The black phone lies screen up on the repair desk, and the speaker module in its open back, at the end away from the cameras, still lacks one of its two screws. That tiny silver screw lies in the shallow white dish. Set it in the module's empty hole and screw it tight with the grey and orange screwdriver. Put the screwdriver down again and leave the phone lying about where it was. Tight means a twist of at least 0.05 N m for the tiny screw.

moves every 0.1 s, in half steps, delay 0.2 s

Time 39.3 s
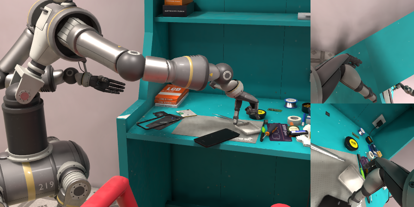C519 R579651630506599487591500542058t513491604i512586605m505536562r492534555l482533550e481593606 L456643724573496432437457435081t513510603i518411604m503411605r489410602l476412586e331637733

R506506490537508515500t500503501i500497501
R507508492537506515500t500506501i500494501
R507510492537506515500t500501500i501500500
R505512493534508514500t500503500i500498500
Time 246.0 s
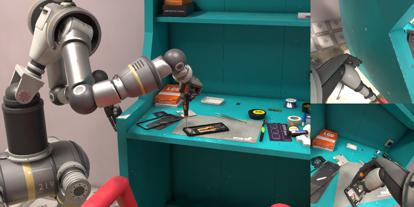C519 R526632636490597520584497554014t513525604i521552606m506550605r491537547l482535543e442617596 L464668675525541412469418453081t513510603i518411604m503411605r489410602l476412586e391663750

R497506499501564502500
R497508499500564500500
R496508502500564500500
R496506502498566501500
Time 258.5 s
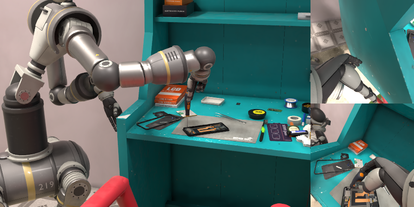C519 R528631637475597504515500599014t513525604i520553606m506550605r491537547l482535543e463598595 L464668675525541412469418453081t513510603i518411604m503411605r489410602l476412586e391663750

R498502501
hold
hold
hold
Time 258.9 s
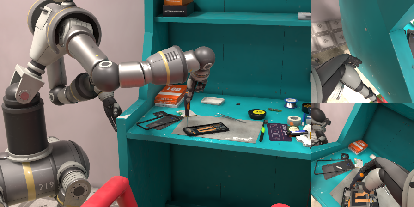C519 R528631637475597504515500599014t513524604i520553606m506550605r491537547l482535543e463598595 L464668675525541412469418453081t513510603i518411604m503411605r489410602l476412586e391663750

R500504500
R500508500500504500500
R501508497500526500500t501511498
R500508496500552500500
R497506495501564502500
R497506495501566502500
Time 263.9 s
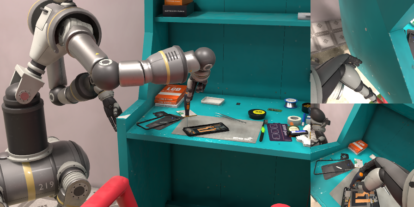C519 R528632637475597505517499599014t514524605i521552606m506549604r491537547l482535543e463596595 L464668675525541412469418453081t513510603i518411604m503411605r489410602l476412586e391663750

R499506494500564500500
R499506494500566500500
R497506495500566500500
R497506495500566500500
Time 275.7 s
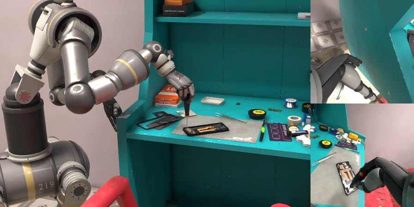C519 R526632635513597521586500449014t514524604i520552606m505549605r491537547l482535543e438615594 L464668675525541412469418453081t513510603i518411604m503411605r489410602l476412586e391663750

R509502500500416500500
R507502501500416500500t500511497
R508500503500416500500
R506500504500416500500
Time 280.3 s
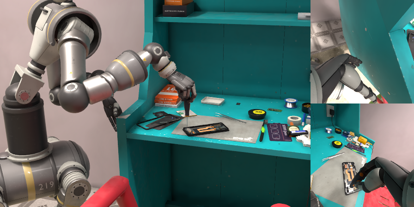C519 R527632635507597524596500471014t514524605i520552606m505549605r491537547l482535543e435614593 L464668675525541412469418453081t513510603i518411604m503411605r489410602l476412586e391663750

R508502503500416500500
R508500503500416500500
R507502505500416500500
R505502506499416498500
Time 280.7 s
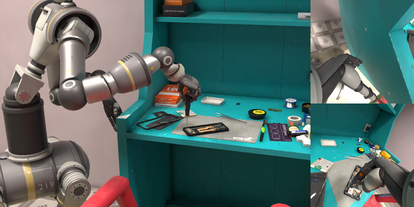C519 R528632635493597524597500525014t514524605i520552606m506549605r491537547l482535543e437611592 L464668675525541412469418453081t513510603i518411604m503411605r489410602l476412586e391663750

R504500507499416498500
R501502506500422500500
R502500504502450499500t500511497
R500500500
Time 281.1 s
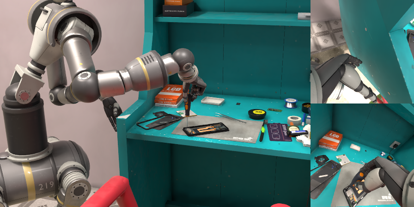C519 R528632636481597516564500577014t514524605i520552606m506549605r491537547l482535543e450604592 L464668675525541412469418453081t513510603i518411604m503411605r489410602l476412586e391663750

hold
hold
hold
hold
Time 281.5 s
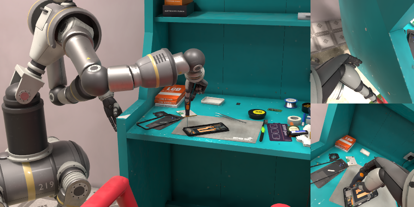C519 R528632636478597512545499589014t512524605i520552606m506550605r491537547l482535543e455600593 L464668675525541412469418453081t513510603i518411604m503411605r489410602l476412586e391663750

R500504500
R500508500498504501500
R499508498498526501500
R498506496500550500500
R497506495500562500500t503511498m499499500
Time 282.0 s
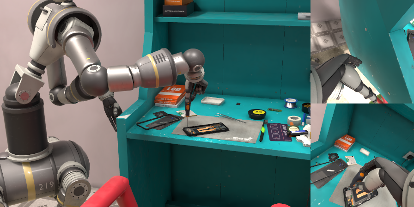C519 R529632636479597513552500585014t512524604i520552606m506550605r491537547l482535543e453602592 L464668675525541412469418453081t513510603i518411604m503411605r489410602l476412586e391663750

R495506496500564500500e446526496
R495506496501564502500
R495506494501564502500t505510497m500498499
R495508496500564500500
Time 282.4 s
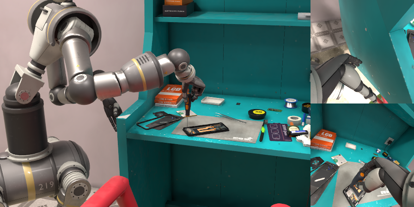C519 R528632636487597521585500553014t511525605i520552606m505550605r491537547l482535543e442608592 L464668675525541412469418453081t513510603i518411604m503411605r489410602l476412586e391663750

R494506496500564500500
R494506496500564500500
R495506498500564500500
R495506498500564500500
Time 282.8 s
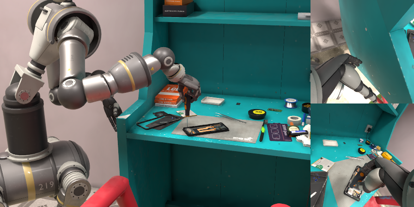C519 R527632635498597525600500509014t512524604i520552606m505550605r491537547l482535543e435611592 L464668675525541412469418453081t513510603i518411604m503411605r489410602l476412586e390663750

R493506499501564502500
R494506501501564502500
R494506501498564501500
R495506503498564501500
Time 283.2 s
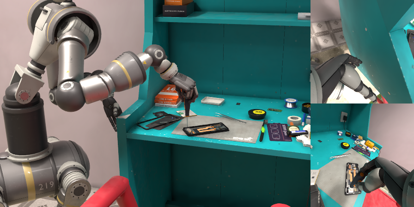C519 R526632635509597524593500463014t512524604i520552606m505550605r491537547l482535543e435613593 L464668675525541412469418453081t513510603i518411604m503411605r489410602l476412586e391663750

R496506502500560500500e542482499
R498506501500538500500
hold
R500506500501504502500
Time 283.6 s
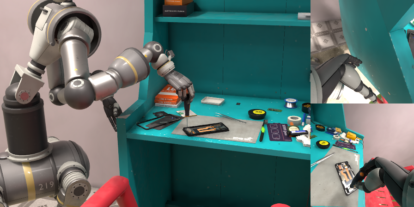C519 R526632635518597518573499432014t512524604i520552606m505550605r491537547l482535543e441611593 L464668675525541412469418453081t513510603i518411604m503411605r489410602l476412586e391663750

R500506500
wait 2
R500502500
R500500500500494500500
R504500498500466500500
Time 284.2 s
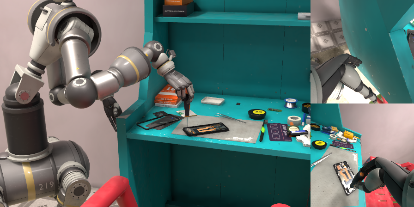C519 R526632635518597518571500430014t512524604i520552606m505550605r491537547l482535543e443610593 L464668675525541412469418453081t513510603i518411604m503411605r489410602l476412586e391663750

R505500497500434500500
R507500496500420500500
R508502498500418500500
R508502498499416498500
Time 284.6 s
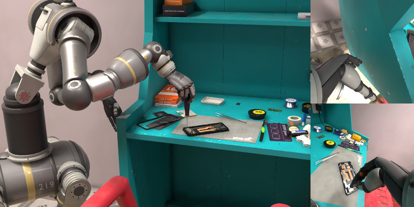C519 R526632635512597522587500450014t514524604i520552606m505550605r491537547l482535543e437612593 L464668675525541412469418453081t513510603i518411604m503411605r489410602l476412586e391663750

R507500501499416498500
R508500503500416500500
R509502504500416500500
R507502505500416500500
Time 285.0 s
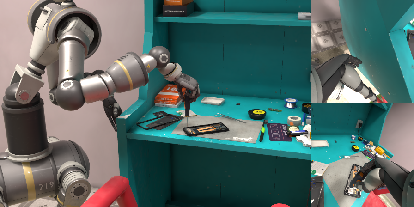C519 R527632635498597525600500510014t514524604i520552606m505549605r491537547l482535543e435611592 L464668675525541412469418453081t513510603i518411604m503411605r489410602l476412586e391663750

R503500505500416500500t501511497
R503500505499416498500
R504500507499422498500
R502500504500450500500
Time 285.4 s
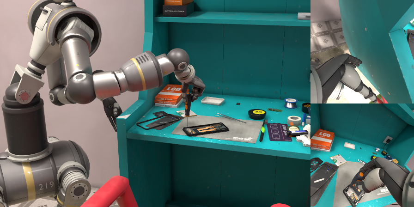C519 R528632636483597519575500566014t514524604i520552606m505549605r491537547l482535543e446605591 L464668675525541412469418453081t513510603i518411604m503411605r489410602l476412586e391663750

hold
hold
hold
hold
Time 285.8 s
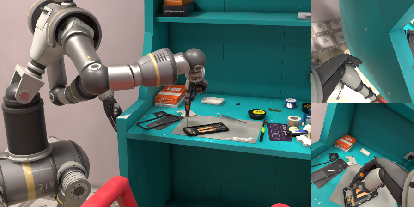C519 R529632636477597512545500589014t513524604i520552606m505549605r491537547l482535543e455599592 L464668675525541412469418453081t513510603i518411604m503411605r489410602l476412586e391663750

hold
R500504500
R501508502500504500500
R500508500500526500500t501511497
R498506496500550500500e454530494
R496506493500560500500
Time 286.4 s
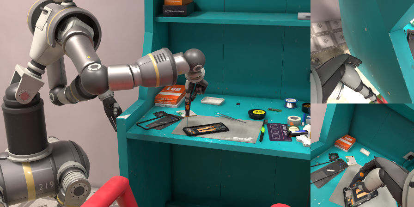C519 R529632636478597512546500589014t513524604i520552606m505549605r491537547l482535543e455599592 L464668675525541412469418453081t513510603i518411604m503411605r489410602l476412586e391663750

R495506494498564501500
R495506496498564501500
R495506496500564500500
R495506496500564500500
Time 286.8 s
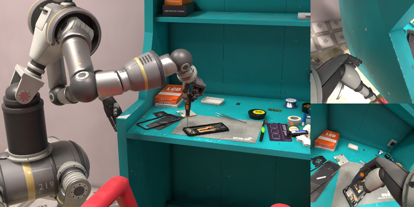C519 R528632636484597519578500563014t511525604i520552606m505550605r491537547l482535543e445605591 L464668675525541412469418453081t513510603i518411604m503411605r489410602l476412586e391663750

R494506496501564502500
R495506498500564500500
R493506499500564500500t505510498m500498500
R493506499500564500500
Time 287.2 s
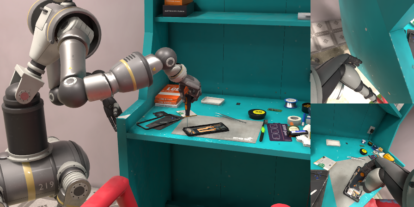C519 R528632635495597524598500521014t511525604i520552606m505550605r491537547l482535543e436609591 L464668675525541412469418453081t513510603i518411604m503411605r489410602l476412586e391663750

R494506501500564500500e500502500
R494506501501564502500
R494506501501564502500
R495506503500564500500
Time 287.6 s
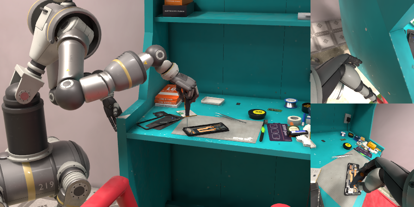C519 R527632635508597524595500469014t512524604i520552606m505550605r491537547l482535543e435611592 L464668675525541412469418453081t513510603i518411604m503411605r489410602l476412586e391663750

R495506503500560500500
R498506501500538500500
hold
R500506500
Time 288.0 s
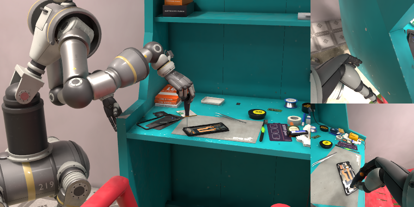C519 R526632635517597519575500434014t512524604i520552606m505550605r491537547l482535543e441609592 L464668675525541412469418453081t513510603i518411604m503411605r489410602l476412586e391663750

hold
hold
R500502500
R500500500499496503500
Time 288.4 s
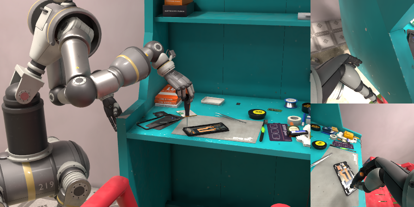C519 R526632635518597518571499430014t513524604i520552606m505550605r491537547l482535543e442609592 L464668675525541412469418453081t513510603i518411604m503411605r489410602l476412586e391663750

R503500501499466503500e476504497
R505502497500434500500
R506502495502420499500
R508502498500418500500
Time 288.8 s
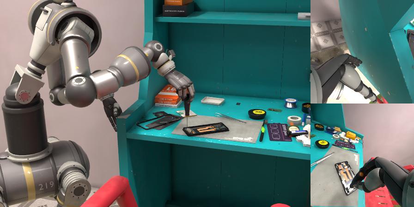C519 R526632635513597520582500443014t514524605i520552606m505549605r491537547l482535543e438610592 L464668675525541412469418453081t513510603i518411604m503411605r489410602l476412586e391663750

R510502502499416498500
R509502500499416498500
R507502501500416500500t500512497m500501500
R507502505500416500500
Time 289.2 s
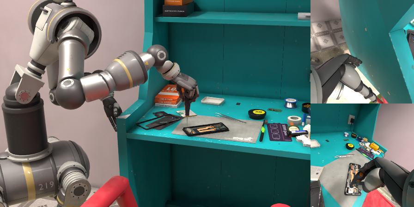C519 R527632635501597525600500494014t515524605i520552606m505549605r491537547l482535543e434610591 L464668675525541412469418453081t513510603i518411604m503411605r489410602l476412586e391663750

R507502505500416500500
R505502506500416500500
R504502507500416500500
R503502505500420500500
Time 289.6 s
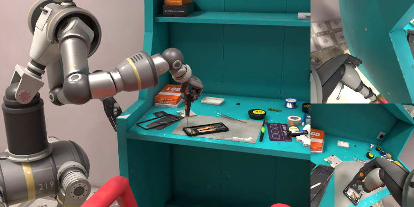C519 R529632636485597520580500560014t514524605i520552606m505550605r491537547l482535543e446604591 L464668675525541412469418453081t513510603i518411604m503411605r489410602l476412586e391663750

R502500504502450499500
hold
R498500501499498498500
R500502500
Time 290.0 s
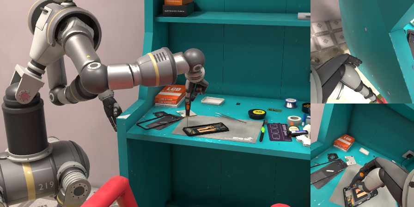C519 R529632636477597512545499589014t513524605i520552606m505550605r491537547l482535543e455598592 L464668675525541412469418453081t513510603i518411604m503411605r489410602l476412586e390663750

hold
hold
hold
R500504500
R500508500500504500500
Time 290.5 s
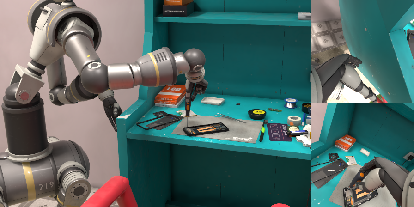C519 R529632636478597512545500589014t513524605i520552606m505550605r491537547l482535543e455598592 L464668675525541412469418453081t513510603i518411604m503411605r489410602l476412586e391663750

R499508498500526500500
R497506495498550501500e456526493
R496506493499560503500t502510497i499491497m500498500
R495506496501562502500
R495506496500564500500
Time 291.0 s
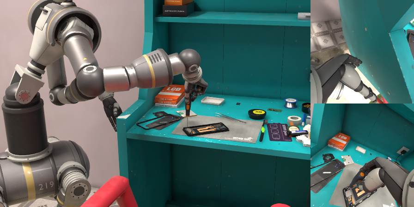C519 R529632636481597516566500576014t512525604i520552606m505550605r491537547l482535543e448602591 L464668675525541412469418453081t513510603i518411604m503411605r489410602l476412586e391663750

R495506496500564500500
R494506496500564500500t505510498i498491497m500498499
R494506496500564500500
R495506498500564500500
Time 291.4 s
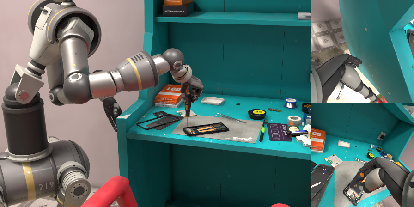C519 R528632635490597523593500538014t511525604i521552606m505550606r491537547l482535543e438607591 L464668675525541412469418453081t513510603i518411604m503411605r489410602l476412586e391663750

R495506498500564500500
R493506499500564500500
R493506499500564500500e503498501
R494506501500564500500
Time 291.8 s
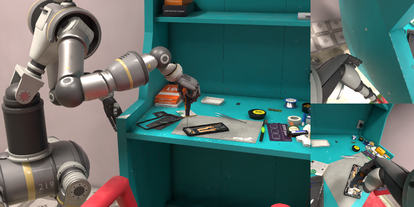C519 R527632635501597525600500498014t512524604i521552606m506550605r491537547l482535543e434609591 L464668675525541412469418453081t513510603i518411604m503411605r489410602l476412586e391663750

R495506503501564502500
R495506503501564502500
R496506502498560501500t505511497
R498506501498538501500
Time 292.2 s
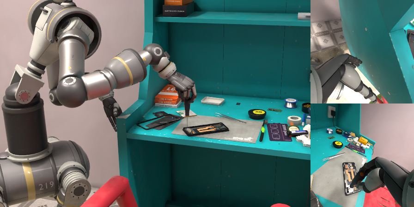C519 R526632635512597522588500453014t512524604i521552606m506550605r491537547l482535543e437608591 L464668675525541412469418453081t513510603i518411604m503411605r489410602l476412586e391663750

hold
R500506500500504500500
R500506500
hold
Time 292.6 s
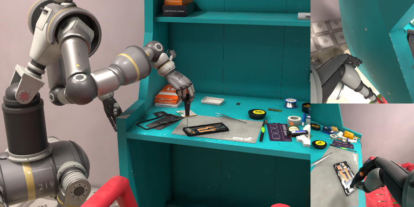C519 R526632635518597518571500430014t513525604i521552606m506550605r491537547l482535543e443607591 L464668675525541412469418453081t513510603i518411604m503411605r489410602l476412586e391663750

hold
R500502500
R500500500501494502500
R504500498501464502500
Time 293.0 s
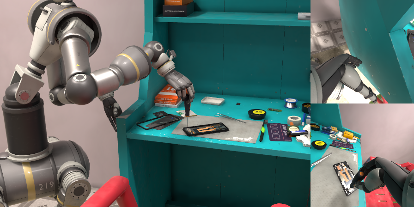C519 R526632635518597518571499429014t513525604i521552606m506550605r491537547l482535543e443607591 L464668675525541412469418453081t513510603i518411604m503411605r489410602l476412586e391663750

R505500497500434500500
R505500497500420500500e453506495
R508502498500418500500
R509500500499416498500
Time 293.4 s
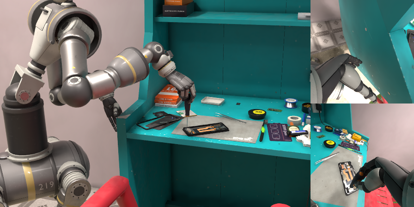C519 R526632635512597522587500450014t514524604i521552606m505549605r491537547l482535543e438609591 L464668675525541412469418453081t513510603i518411604m503411605r489410602l476412586e391663750

R509500500499416498500
R508500503500416500500
R507502505500416500500
R505502506500416500500
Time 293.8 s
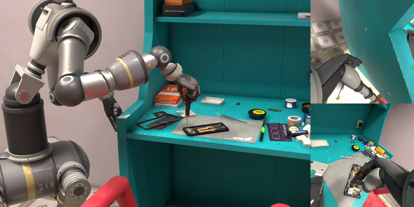C519 R528632635497597525600500510014t515524604i521552606m505549605r491537547l482535543e435607590 L464668675525541412469418453081t513510603i518411604m503411605r489410602l476412586e391663750

R505500504500416500500t501510498
R503500505502416499500
R504500507502422499500
R502500504499450498500
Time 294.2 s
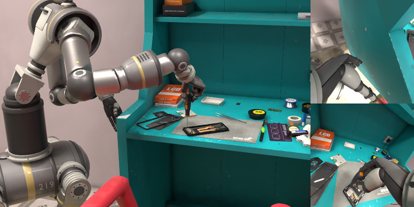C519 R529632636481597517569500572014t515524605i521552606m505549605r491537547l482535543e450600591 L464668675525541412469418453081t513510603i518411604m503411605r489410602l476412586e391663750

hold
hold
R500502500500500500500
hold
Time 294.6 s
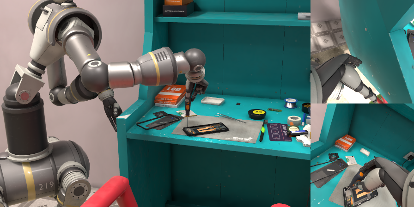C519 R529632636478597511545500589014t514524605i521552606m505549605r491537547l482535543e455597592 L464668675525541412469418453081t513510603i518411604m503411605r489410602l476412586e391663750

R500500500
hold
R500504500t501511497i498490497m499500500
R500508500500504500500
R499506498500526500500
R498506496500550500500
